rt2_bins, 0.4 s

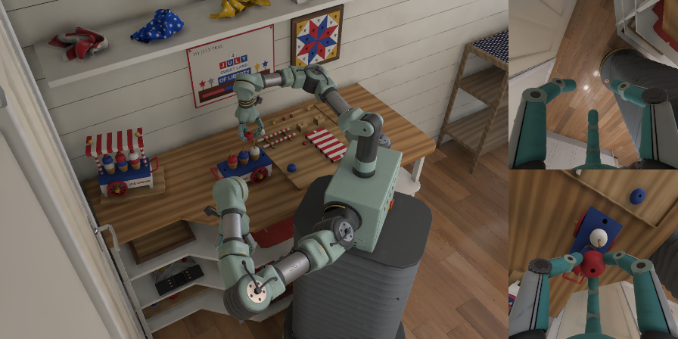R 542 -218 226, 0 -1 -100, -79 61 0, 35, tips 0 -26 146, 22 12 146, -22 13 146. L 304 337 278, 0 0 -100, 42 -91 0, 60, tips 0 38 147, 33 -18 146, -33 -19 147. Base. Camera -163 1065 1395, 35 -64 -68, -90 -44 -4

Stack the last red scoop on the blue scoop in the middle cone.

0 134 138 120 129 128 131 219 128 128 129 128 128 128 127 127 128 128 128 128 128 128 128 148 128 128 128 128 128 128 128 128 128 128 128 128
